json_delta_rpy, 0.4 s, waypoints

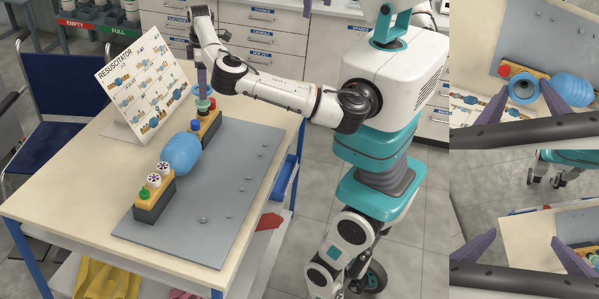R 403 -212 404, 0 0 -100, 0 100 0, 128. L 574 208 210, 2 0 -100, -72 69 -1, 72. Base. Camera -293 1119 984, 50 -59 -64, -77 -64 -1

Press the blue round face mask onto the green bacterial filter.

{"right": {"position": {"x": 2.5, "y": 0.7, "z": -0.2}, "rotation": {"roll": 0.0, "pitch": 0.2, "yaw": 0.0}}, "left": {"position": {"x": -0.3, "y": 0.4, "z": -4.5}, "rotation": {"roll": 0.0, "pitch": 0.9, "yaw": 0.0}, "grip": 0.49}, "base": {"forward": -0.2, "left": 0.0, "turn_left": 0.0}}
